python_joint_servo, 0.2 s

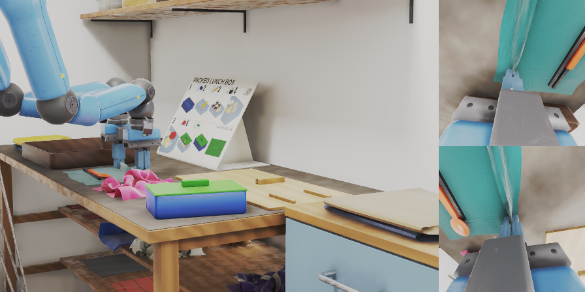R joints -25 14 85 0 -99 -60, 482 -31 16, 0 0 -100, 100 -10 0, 6. L joints -8 11 89 0 -100 -88, 501 157 16, 0 0 -100, -100 10 0, 2. Torso joints 686. Base. Camera -421 -1776 344, 55 83 -13, 83 -55 -1
right.servo_j([-0.432, 0.243, 1.483, -0.004, -1.728, -1.040])
right.gripper.move(0.006)
left.servo_j([-0.140, 0.189, 1.554, -0.002, -1.739, -1.527])
left.gripper.move(0.002)
torso.move(0.686)
base.move(0.000, 0.000, 0.000)

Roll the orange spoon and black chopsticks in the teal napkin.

right.servo_j([-0.438, 0.231, 1.546, -0.004, -1.780, -1.034])
right.gripper.move(0.007)
left.servo_j([-0.142, 0.176, 1.621, -0.002, -1.793, -1.526])
left.gripper.move(0.000)
